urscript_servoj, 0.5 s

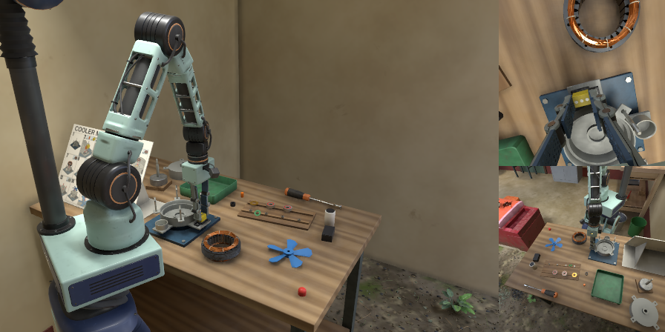R joints -18 27 14 127 -15 27 -70, 355 193 76, 0 0 -100, -91 -41 0, 27. Torso joints 392. Base. Camera -184 -870 742, 52 76 -39, 82 -57 0
servoj([-0.3158, 0.4729, 0.2524, 2.2190, -0.2596, 0.4738, -1.2155])
rq_move(205)
set_torso([0.392])
set_base([0.000, 0.000, 0.0000])

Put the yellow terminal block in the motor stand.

servoj([-0.3094, 0.4686, 0.2553, 2.2178, -0.2576, 0.4795, -1.2210])
rq_move(216)
